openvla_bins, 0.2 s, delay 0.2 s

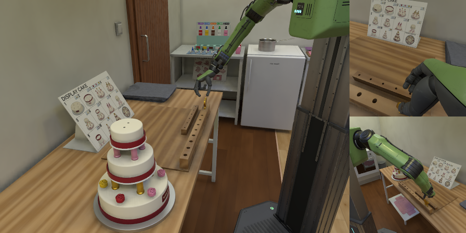R 159 -125 1453, 1 100 0, -96 1 28, 30, tips 15 24 124, 23 69 126, 6 69 125, -10 40 66. Base. Camera 676, -3 -90 -44

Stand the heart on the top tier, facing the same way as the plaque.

129 127 128 127 127 128 81 128 128 128 128 128 128 128 128 128 128 128 128 128 128 128
